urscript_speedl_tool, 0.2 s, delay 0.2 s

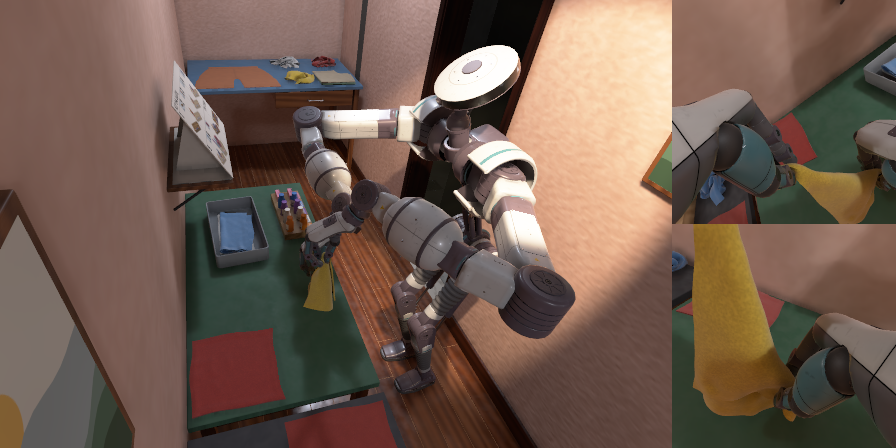R 5 982 963, 7 96 -27, -96 -1 -28, 0, tips 20 47 154, 28 66 156, 6 65 154. L 15 803 855, -1 100 0, 98 1 20, 0, tips 21 -44 154, 32 -63 155, 6 -64 154. Base. Camera 1110, 4 62 78, 100 -7 0

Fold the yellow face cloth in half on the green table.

speedl(in_tool([-0.068, 0.049, -0.079, -0.03, -0.25, -0.01]), a=5) # right
rq_move(255) # right
set_thumb([0.000, 0.000, 0.000]) # right
set_index([0.000, 0.000, 0.000]) # right
set_middle([0.000, 0.000, 0.000]) # right
speedl(in_tool([-0.003, -0.040, 0.035, 0.00, 0.00, 0.00]), a=5) # left
rq_move(255) # left
set_thumb([0.000, 0.000, 0.000]) # left
set_index([0.000, 0.000, 0.000]) # left
set_middle([0.000, 0.000, 0.000]) # left
set_base([0.000, 0.000, 0.00])
